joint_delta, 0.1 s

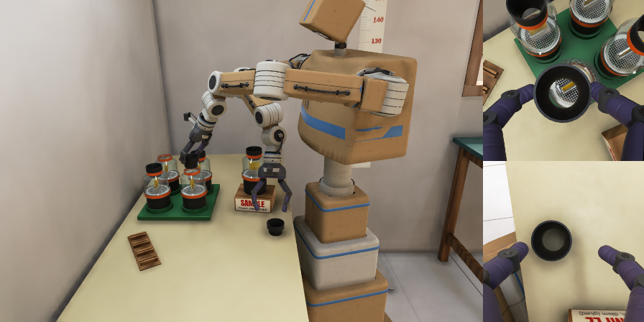R joints 90 -16 -114 94 -50 -18 -139, 287 102 850, 15 34 -93, 91 -41 -1, 74, tips 0 -45 146, 0 45 147. L joints 102 -8 -106 63 -51 3 -149, 526 -69 993, 37 -37 -85, -71 -71 0, 52, tips 0 33 145, 0 -35 146. Torso joints 521. Base. Camera 566 1092 1431, -17 -91 -37, -98 20 -4

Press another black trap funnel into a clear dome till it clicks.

R466486467475552483434501t500500500i500500500 L486464486453521517473485t500472491i500540485 B500500500
